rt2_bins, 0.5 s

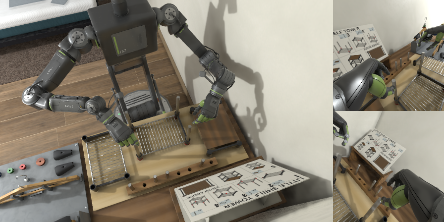R 535 -153 272, 34 25 -91, 87 29 40, 22, tips 15 21 124, 15 72 126, 7 44 74, -10 40 66, -22 39 59. L 541 140 277, -10 -51 -85, -86 48 -18, 21, tips 15 -22 124, 15 -72 126, 7 -44 73, -10 -41 63, -21 -38 58. Base. Camera 922 -155 1208, -44 18 -88, 39 92 -1

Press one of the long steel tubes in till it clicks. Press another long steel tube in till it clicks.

0 136 147 119 113 112 137 198 128 128 128 128 128 128 128 128 128 128 128 128 128 128 128 127 112 128 150 72 92 198 128 128 128 128 128 128 127 128 128 128 128 130 128 128 129 128 128 128
